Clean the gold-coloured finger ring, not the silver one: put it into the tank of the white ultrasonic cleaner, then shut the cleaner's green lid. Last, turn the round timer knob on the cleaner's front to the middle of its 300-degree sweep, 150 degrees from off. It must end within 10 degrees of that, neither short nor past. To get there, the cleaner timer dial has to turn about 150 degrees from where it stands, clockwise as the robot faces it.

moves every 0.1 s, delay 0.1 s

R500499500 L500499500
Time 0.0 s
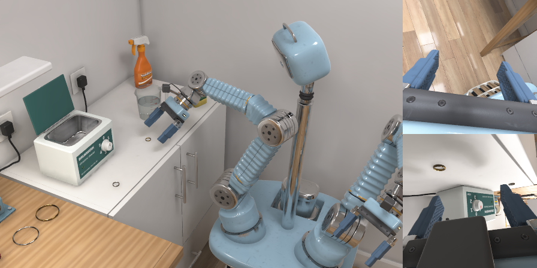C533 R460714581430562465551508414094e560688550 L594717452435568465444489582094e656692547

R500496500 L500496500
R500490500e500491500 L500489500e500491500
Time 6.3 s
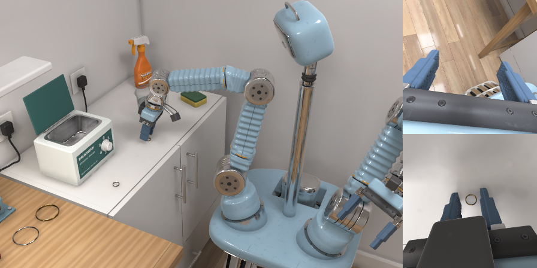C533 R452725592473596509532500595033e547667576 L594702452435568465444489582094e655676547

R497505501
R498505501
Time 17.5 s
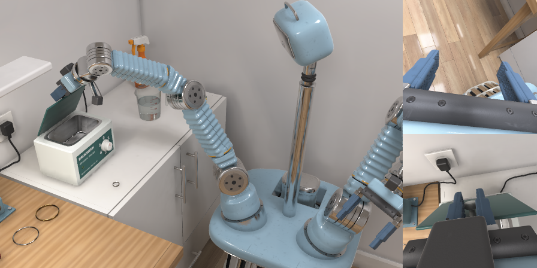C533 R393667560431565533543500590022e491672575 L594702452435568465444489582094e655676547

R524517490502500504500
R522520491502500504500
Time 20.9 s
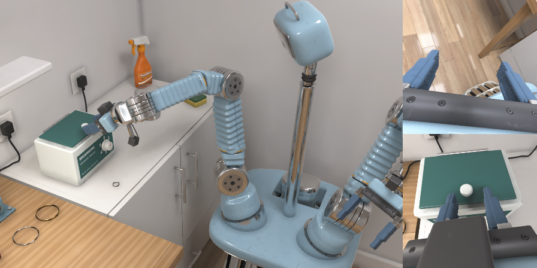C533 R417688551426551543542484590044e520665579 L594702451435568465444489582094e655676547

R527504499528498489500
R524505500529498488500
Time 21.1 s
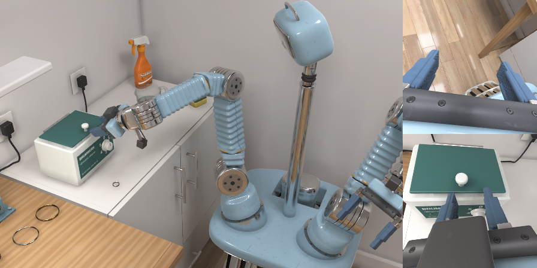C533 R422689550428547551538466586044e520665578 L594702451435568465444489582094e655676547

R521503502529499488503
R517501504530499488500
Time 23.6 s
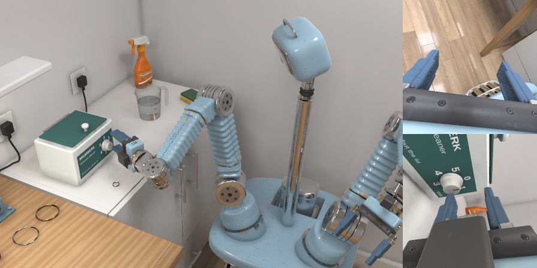C533 R432705557435500576500400500047e512678574 L594717451435568465444489582094e656689547

R500517500e503522500 L500516501e500522499
R500510500e504517500 L500509501e499517499
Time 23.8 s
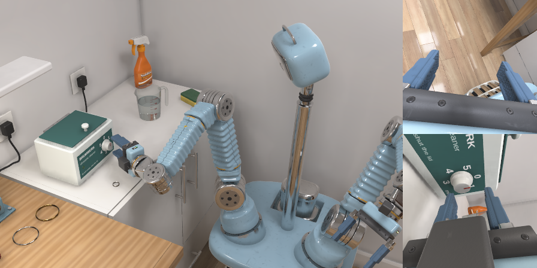C533 R432710557435500576500400500047e513682574 L594721451435568465444489582094e656693547

Re503507501
R501498501
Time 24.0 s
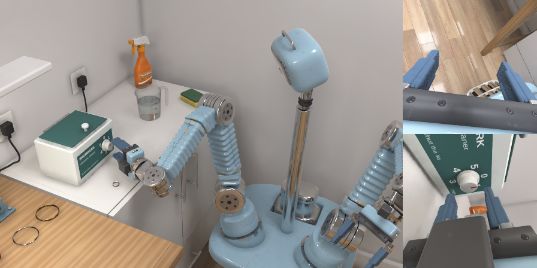C533 R432712557435500576500400500047e513686574 L594723452435568465444489582094e655697547

hold
hold
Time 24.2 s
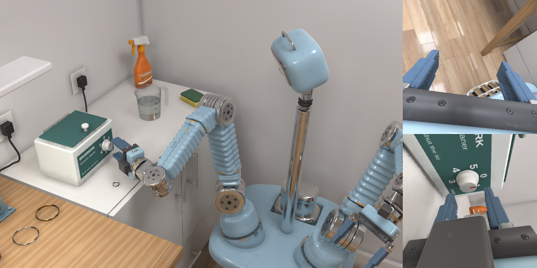C533 R432711557435500576500400500047e514687574 L594723452435568465444489582094e655698547

hold
R494500504500500500496
R488500506
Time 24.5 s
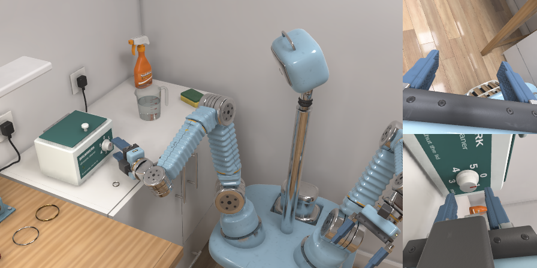C533 R432711557435500576500400500047e514687574 L594723452435568465444489582094e655698547

R486500507500500500495
R490499505500499500495
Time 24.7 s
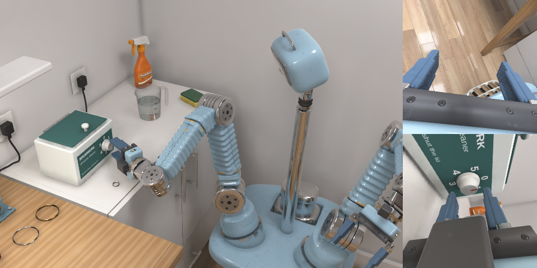C533 R429712558435500576500400500041e512687574 L594723452435568465444489582094e655698547

R495499504500499500495
R498498502500500500495
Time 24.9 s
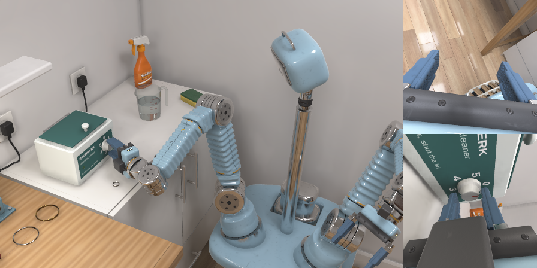C533 R427712559435500576500400500036e512687574 L594723452435568465444489582094e655698547

R500499501500500500495
R500499500500500500495
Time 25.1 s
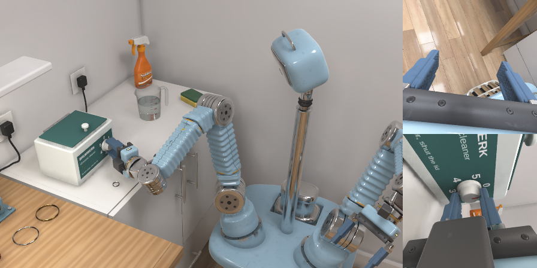C533 R427712559435500576500400500031e512687574 L594723452435568465444489582094e655698547

R500499500500500500495
hold
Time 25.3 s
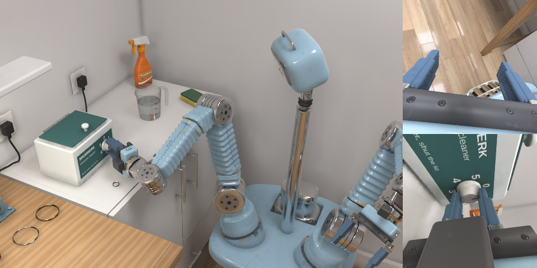C533 R427711559435500576500400500029e512687574 L594723452435568465444489582094e655698547

hold
R500499501499500500495
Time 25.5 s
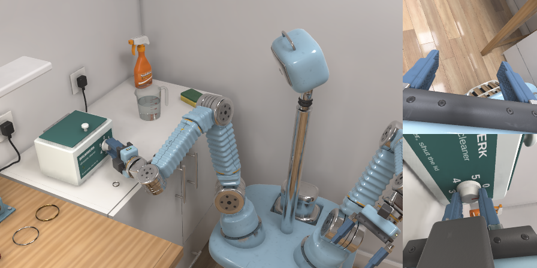C533 R427711559435500576500400500029e512687574 L594723452435568465444489582094e655698547

R500500500496500502500
R500500500491500504504
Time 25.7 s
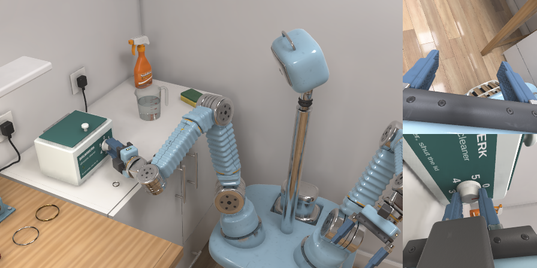C533 R427711559435500576500400501029e512687574 L594723452435568465444489582094e655698547

R500500500485500507500
R500500500481500509500
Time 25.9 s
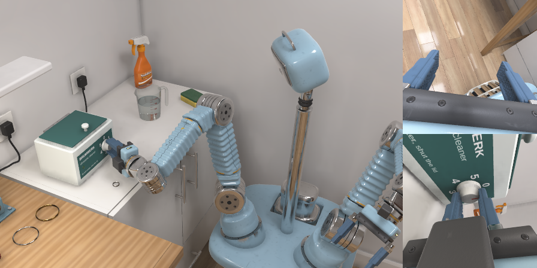C533 R427712559435505576505401511029e513687575 L594723452435568465444489582094e655698547

R500501500477500511500
R500501500475499512500
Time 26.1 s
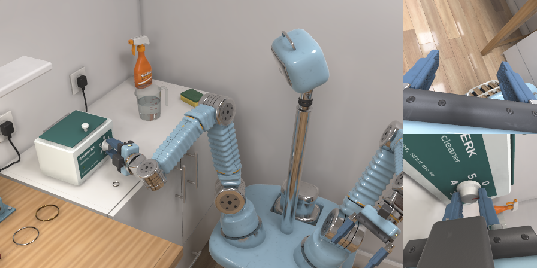C533 R427712559435509575511403521029e513687575 L594723452435568465444489582094e655698547

R500501500474499512500
R500501500473500512500
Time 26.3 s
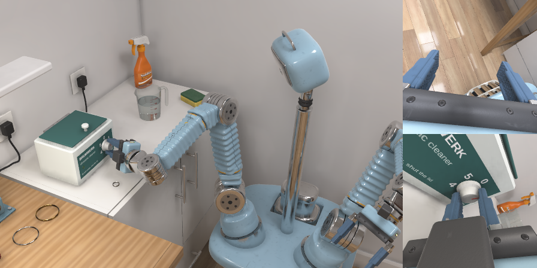C533 R426712559432518571520411542029e518686576 L594723452435568465444489582094e655698547

R500501500473500512500
R500500500473500512500
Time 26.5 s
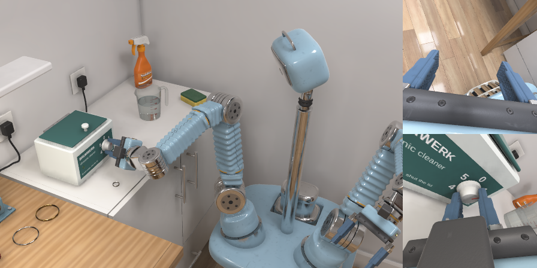C533 R426712559431524569526420554029e519686576 L594723452435568465444489582094e655698547

R500500500473500512500
R500500500474500512500
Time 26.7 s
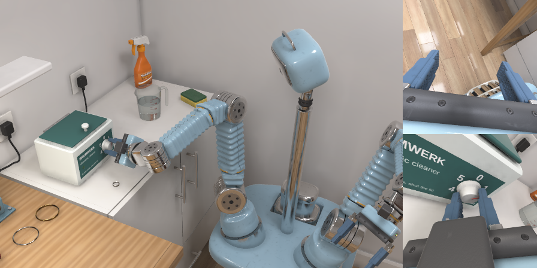C533 R426713559429530564532433567029e523686578 L594723452435568465444489582094e655698547

R500500499474500513500
R500500499474500513500
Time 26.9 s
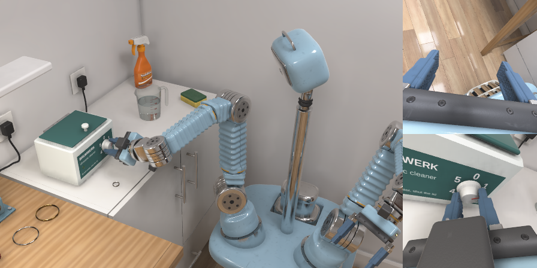C533 R426713558426535558537450578029e526686579 L594723452435568465444489582094e655698547

R500500499474500512500e522501506
R500500499473500512500
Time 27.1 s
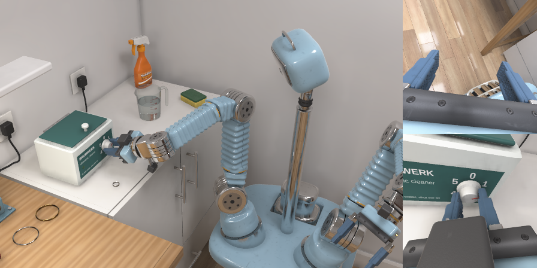C533 R426713558423538551541468585029e530686581 L594723452435568465444489582094e655698547

R500500500473500512500
R500499500474500512500
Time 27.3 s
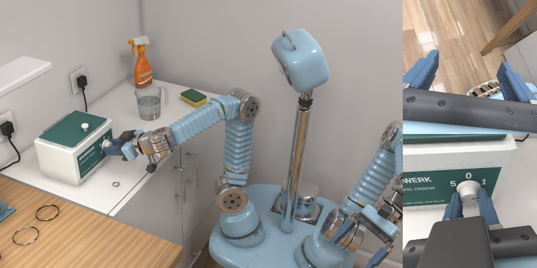C533 R426713558420540544543488590029e535686582 L594723452435568465444489582094e655698547

R500499500474500512500 L500499500
R500499499474500513500
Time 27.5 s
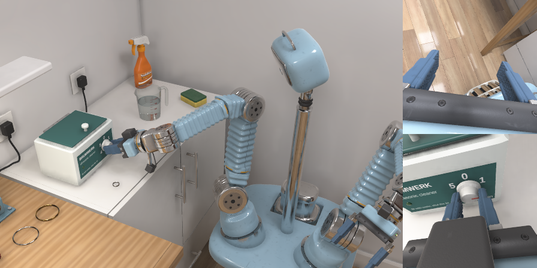C533 R426713558415540534542512590029e540688584 L594723452435568465444489582094e655698547

R500499499473500513500
R500499499474500512500
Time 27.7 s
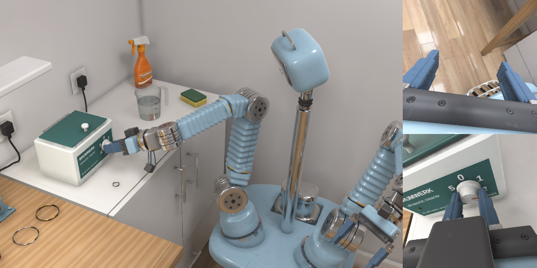C533 R426713557412539529541528587029e542688585 L594723451435568465444489582094e655698547

R500499500474500512500
R500499500474500512500
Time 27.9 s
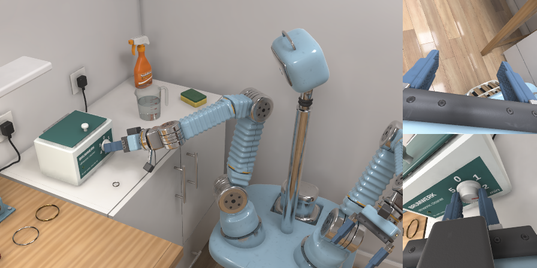C533 R426713557409536522538546580029e546689586 L594723451435568465444489582094e655698547

R500499500473500512500
R500498500474500512500
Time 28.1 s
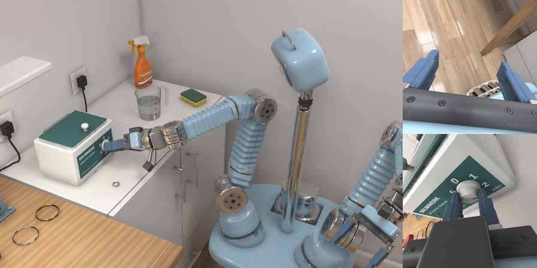C533 R425713557406531516533563570029e549690586 L594723451435568465444489582094e655698547

R500498500476500511500
R500498500478500510500
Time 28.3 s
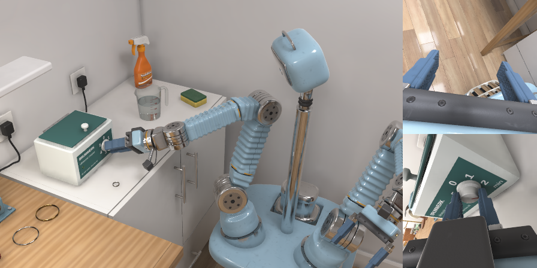C533 R425712557404526510527577558029e553691585 L594723451435568465444489582094e655698547

R500499501483500508500
R501499501488501506500
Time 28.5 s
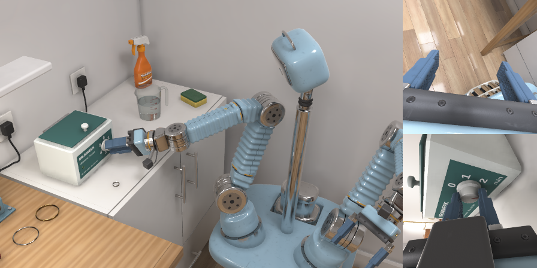C533 R425712557402520506520588544029e556691583 L594723451435568465444489582094e655698547

R501499501493501503500
hold
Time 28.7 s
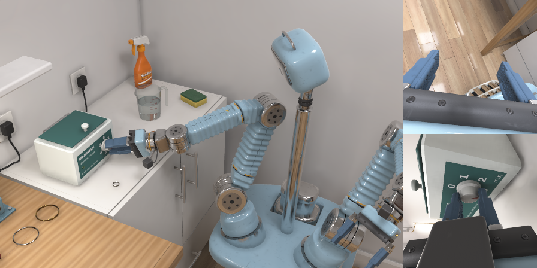C533 R425712557402517505518591538029e557692583 L594723451435568465444489582094e655698547

hold
hold
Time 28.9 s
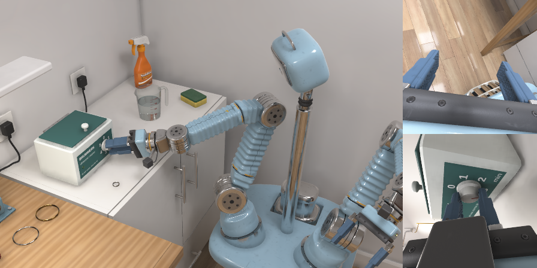C533 R425712557402517505518591538029e557692583 L594723451435568465444489582094e655698547

R500499501501500500515
hold
hold
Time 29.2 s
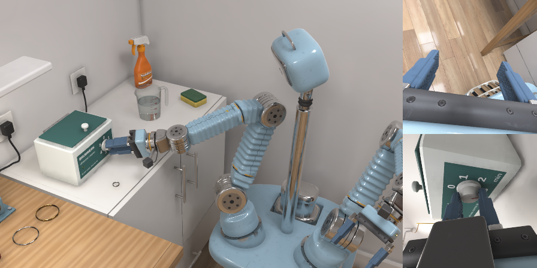C533 R425712557402517505518591538031e557692583 L594723451435568465444489582094e655698547

hold
R506498498500500500508
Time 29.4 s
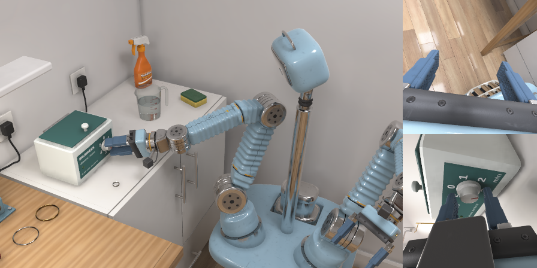C533 R425712557402517505518591538044e557692583 L594723451435568465444489582094e655698547

R516498493
R527491488500500500512
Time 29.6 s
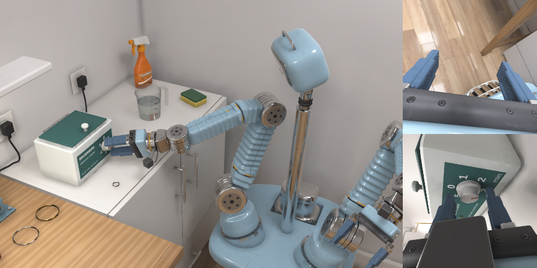C533 R426712556402517505518591538052e557692583 L594723451435568465444489582094e655698547

R533480484
R533475484500501500507
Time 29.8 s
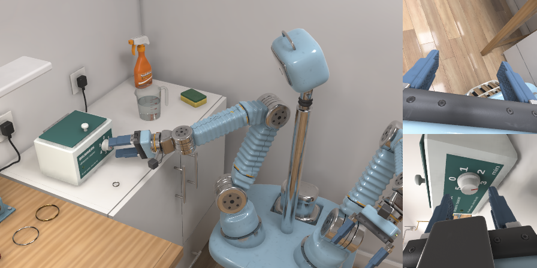C533 R431711554402517505518591538064e561694583 L594723451435568465444489582094e655698547

R527477487
R517484492
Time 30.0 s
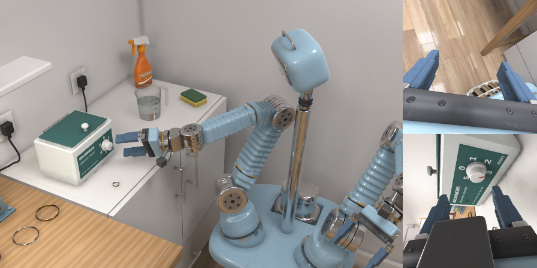C533 R438706551402517506518591538071e566696586 L594723451435568465444489582094e655698547

hold
hold
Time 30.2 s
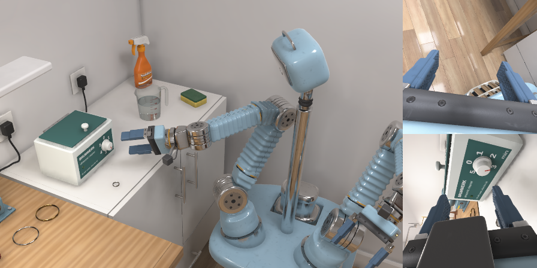C533 R442703549402517506518591538071e567697588 L594723451435568465444489582094e655698547

hold
R500499501
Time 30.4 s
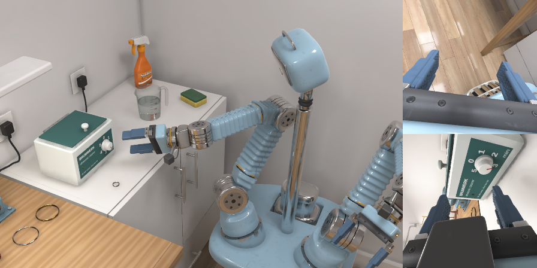C533 R442702549402517506518591538071e567697588 L594723451435568465444489582094e655698547

hold
hold
hold
